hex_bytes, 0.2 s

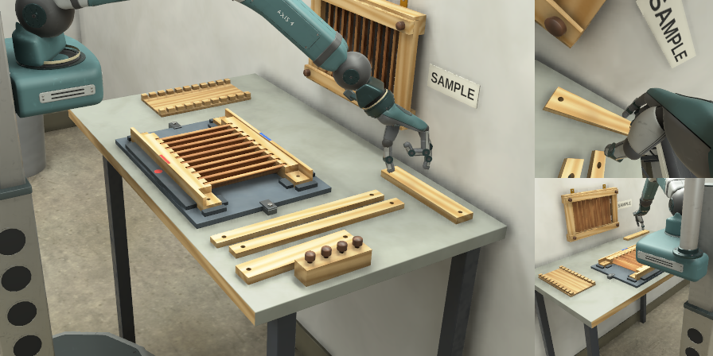R 303 693 1412, 8 98 -18, 99 -7 8, 39, tips 15 10 125, 15 84 126, 6 43 75. Base. Camera 763, 1 46 89, 100 -1 0

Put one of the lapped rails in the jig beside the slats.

87293C8B97F36D3610990800800800800800800800800800800800800
